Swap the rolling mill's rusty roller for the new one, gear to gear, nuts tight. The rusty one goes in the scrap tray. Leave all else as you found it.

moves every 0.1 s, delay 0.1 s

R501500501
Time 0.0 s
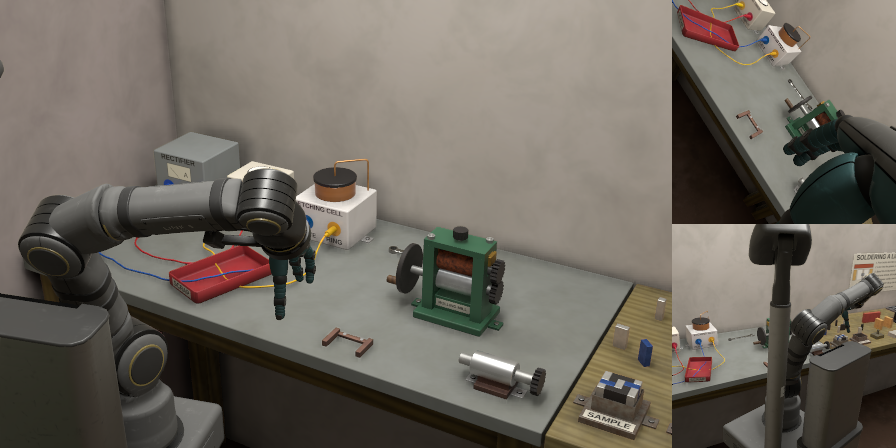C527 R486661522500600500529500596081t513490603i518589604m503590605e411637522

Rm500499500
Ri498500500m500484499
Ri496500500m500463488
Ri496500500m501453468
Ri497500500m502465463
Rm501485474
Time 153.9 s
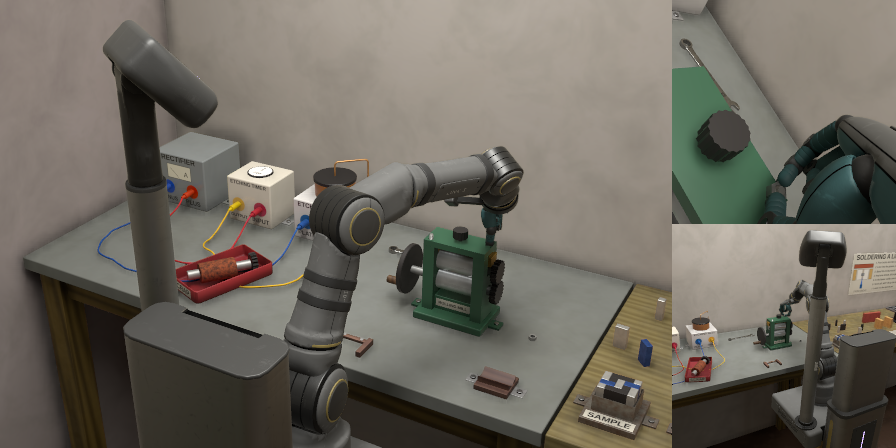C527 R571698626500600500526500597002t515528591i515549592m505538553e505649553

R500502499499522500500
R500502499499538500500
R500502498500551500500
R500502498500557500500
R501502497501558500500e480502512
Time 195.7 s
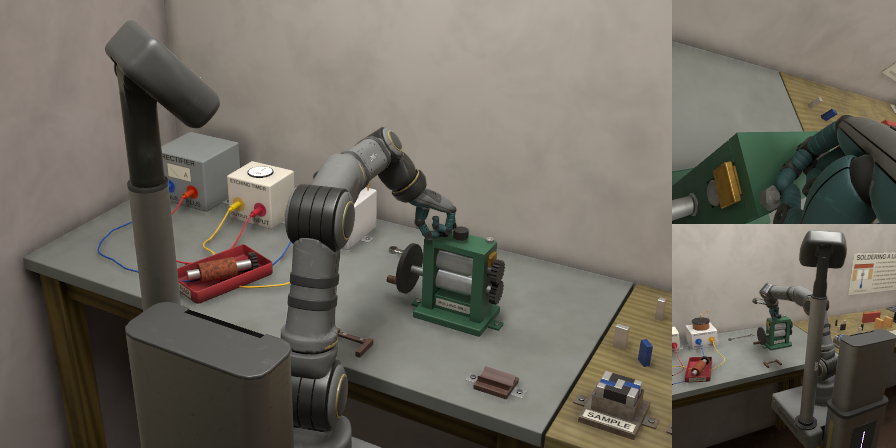C527 R547698630500600499600500507000t509539587i516543590m506538553e495647551

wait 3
Ri505481483
Ri504481483
Rt508509491i503485486
Rt504498497i501497495m500499504
Rt502484502i499512500m500499507
Rt501480503i499516502m500501506
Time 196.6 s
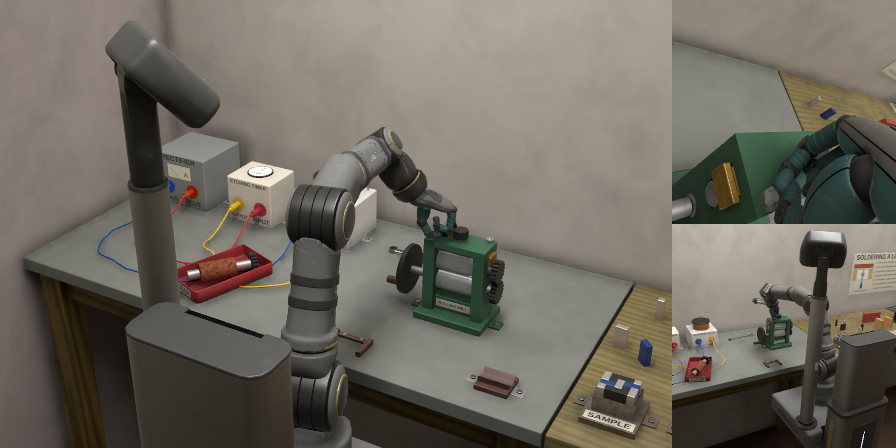C527 R547698630500600500600500507000t510541587i518543590m506537555e495647551

R495500502500500500500t504481504m500500505
Rt507479505i498511502m500500503
Rt506486503i498504500
Rt503496501i499500500
R501497500t500503500i499498500
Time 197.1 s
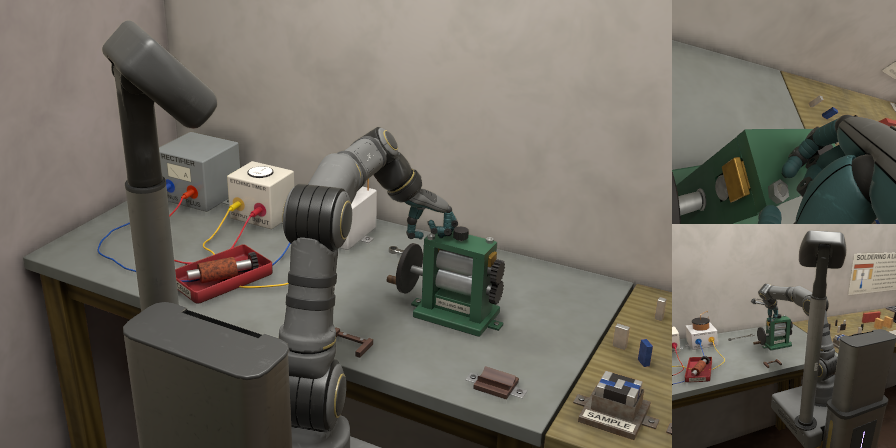C527 R545698630500600500600500507016t514519590i515558592m506537562e494647551

R501494499t499505500i499498500
R501490499
R501487499
R501488500
hold
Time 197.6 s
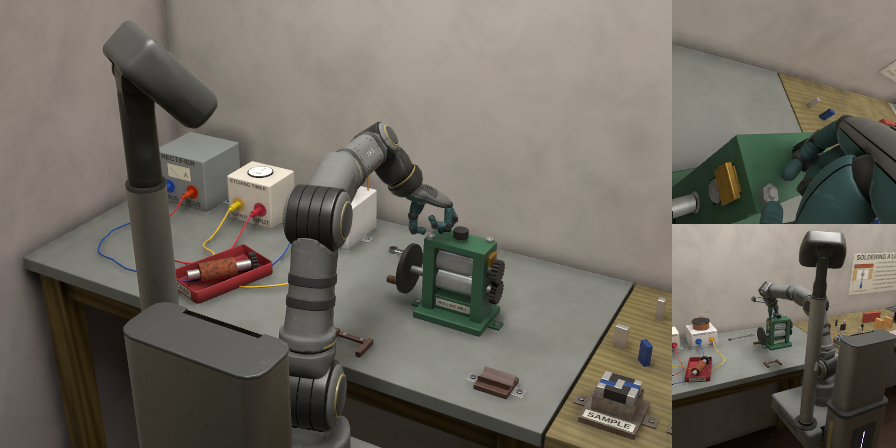C527 R545696630500600500600500507012t514522591i514556592m506537562e494647551

hold
hold
R500500500500499500500
R500500500500492500500
R500500500500485500500
R501500500500478500500
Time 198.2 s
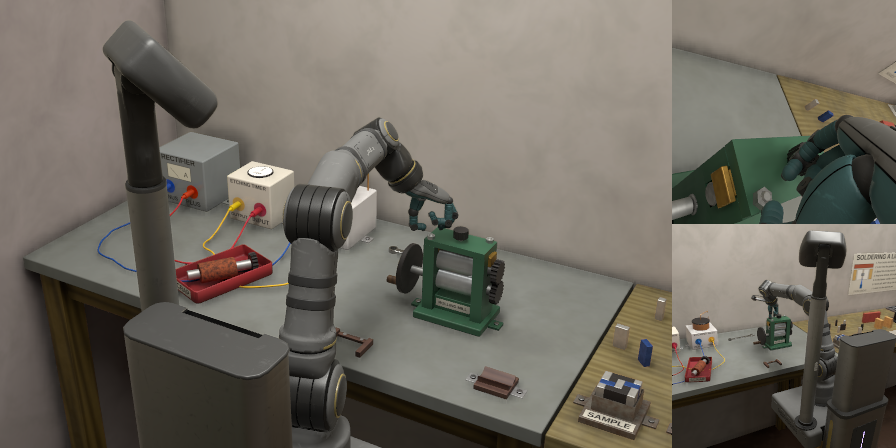C527 R545694630500600500600500508012t514522591i514556592m506537562e494646551

R501500500500476500500
R501500500500475500500
R501500500501475500500
R501500501501475501500
R501500501501475501500
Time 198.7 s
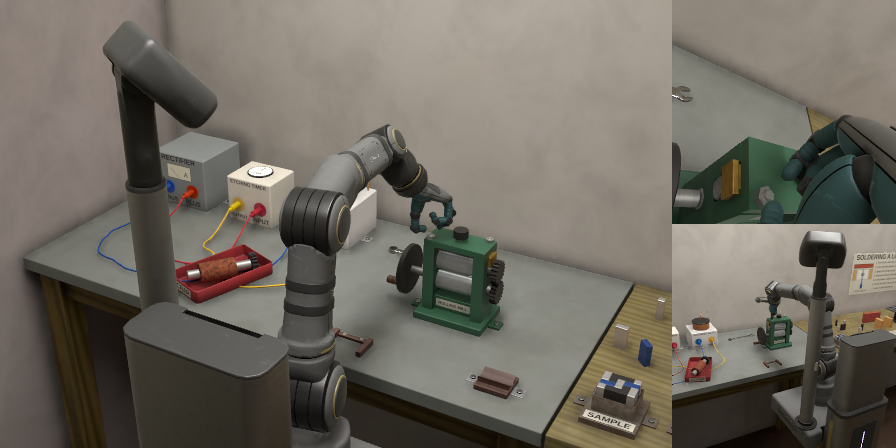C527 R545694630500600500592500540012t514522591i514556592m506537562e493645544

R501500501500475500500
R501500500500475500500
R501500500500476500500
R501500500500476500500
R501500501500475500500
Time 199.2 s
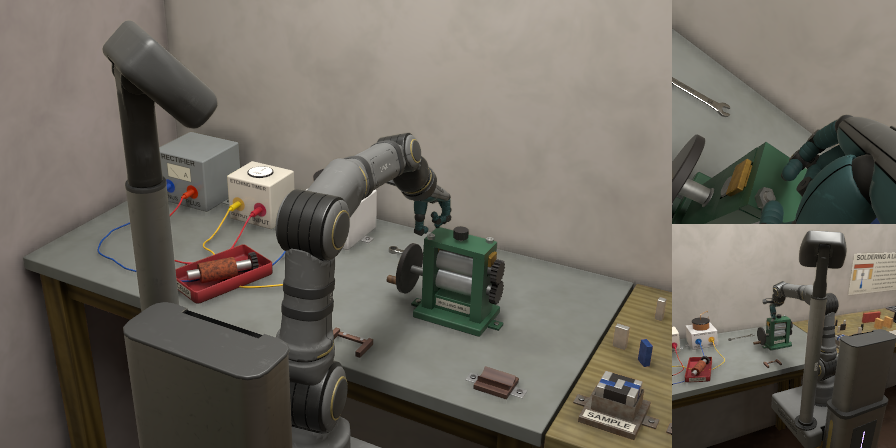C527 R545694631500600500573500569012t514522591i514556592m506537562e493644540

R501500501500475500500
R501500500500475500500
R501500500500475500500
R500500500501475500500
R501501500500475500500
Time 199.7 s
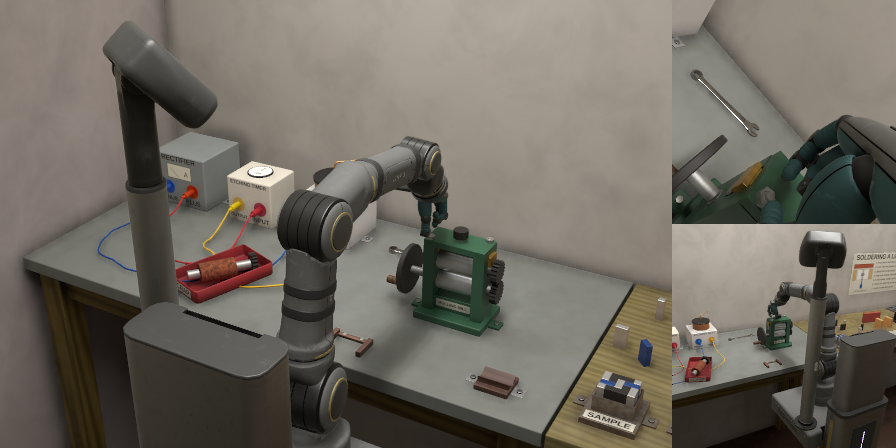C527 R545695631500600500548500588012t514522591i514556592m506537562e494644540

R501501501500475500500
R501501501500475500500
R501500501500475500500
R501501500500475500500
R501501500500475500500
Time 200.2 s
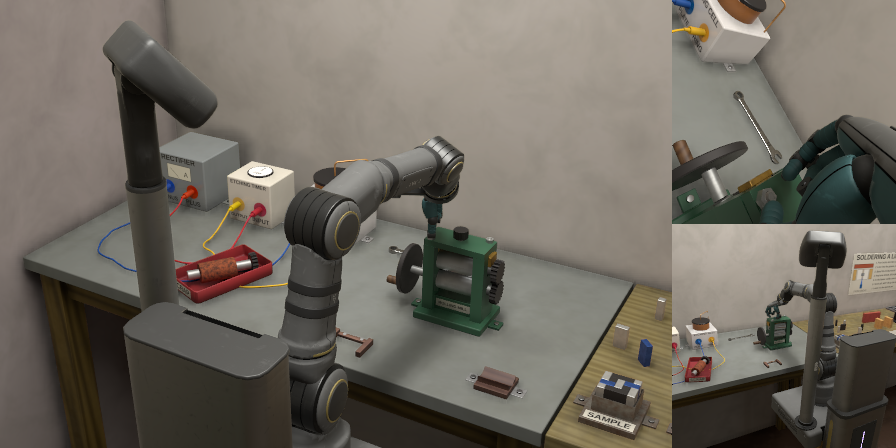C527 R545695631500600500515500599012t514522591i514556592m506537562e497645543

R500501501500475501500
R500501500500475501500
R501501501500475500500
R501501500500475500500
R501501500500475500500
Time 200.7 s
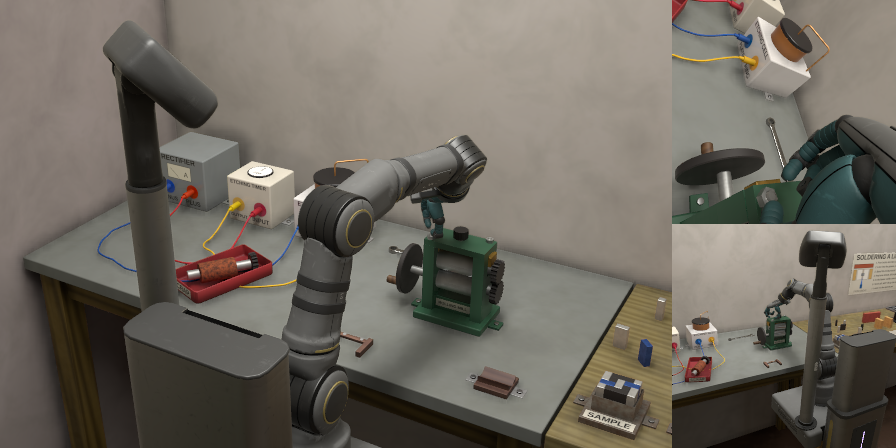C527 R545695631500600500476500597012t514522591i514556592m506537562e502647548

R500501500500475500500
R500502500500475500500
R501503501500477500500
R501505501500481501500
R501507500500488501500
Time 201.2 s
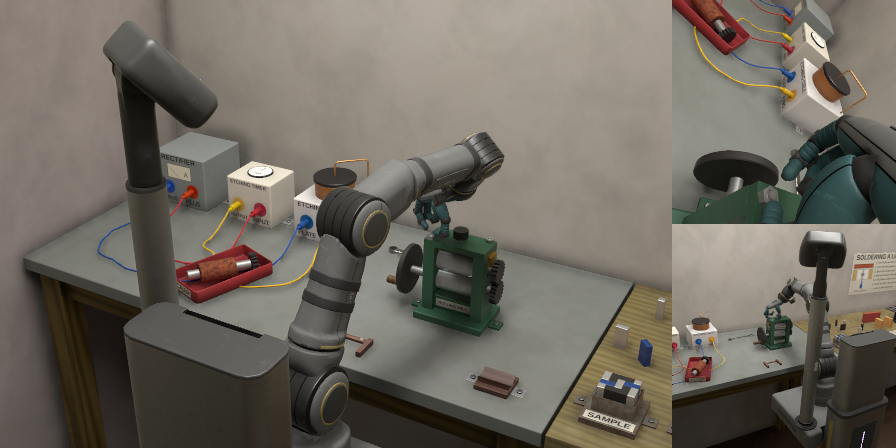C527 R545696631500600500447500585012t514522591i514556592m506537562e508650555

R500508500
R500506500500498500500
hold
hold
Ri500497500
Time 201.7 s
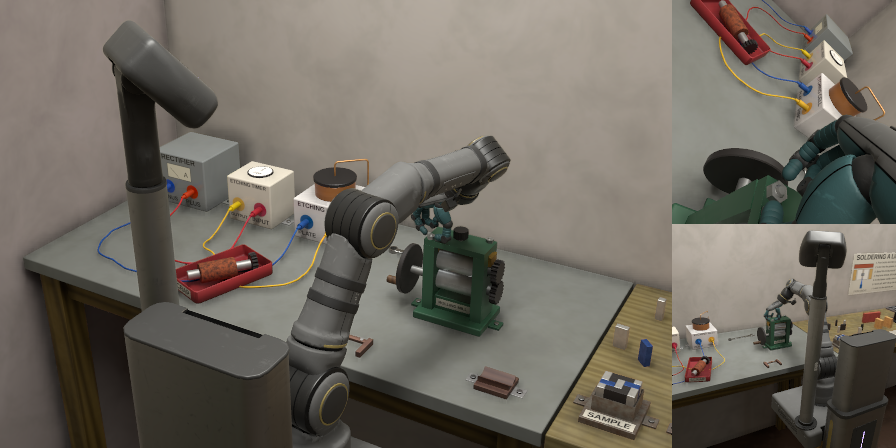C527 R545698631500600500436500577012t514522591i514556592m506537562e510652557

Rt500502500i500495500
Rt501503500i501495500
Rt501504500i501495500
Ri500495500
Rt500503500i501495500
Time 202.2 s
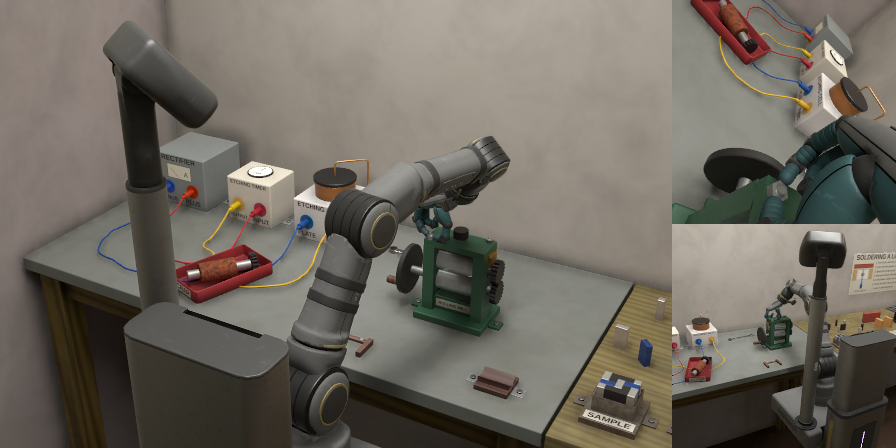C527 R545698631500600500436500577006t515525591i515551592m506537562e510652557

Rt499498499i500499499
Rt501507496i502492495m500500499
Rt502516490i504484488m500500497
Rt503522487i505480484
Rm500500497
Rt503522486i505478483m500500497
hold
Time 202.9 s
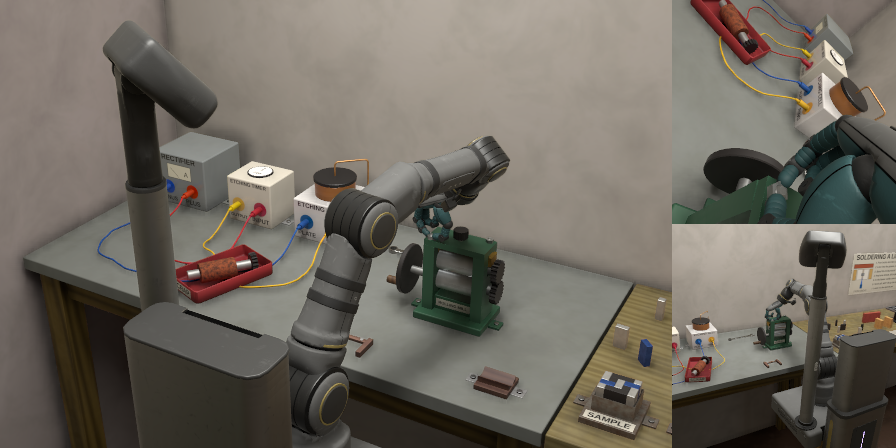C527 R545698631500600500436500577003t515527590i515548592m506537559e510652557

Rm500500497
hold
hold
Rm500500498
hold
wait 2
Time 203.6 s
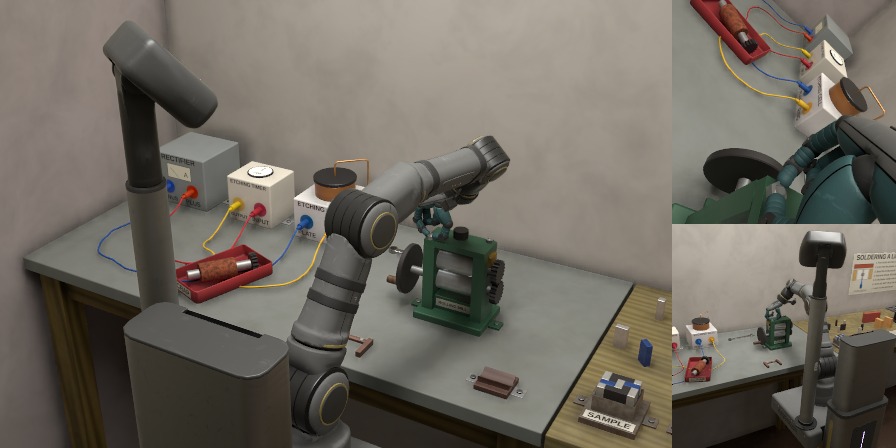C527 R545698631500600500436500577002t515528591i516548592m506537553e510652557

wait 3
R501500500500502500500
R501501500500506500500
R501501499500520500500
R501501499500535500500
R502501499500547500500
R502501499500552500500
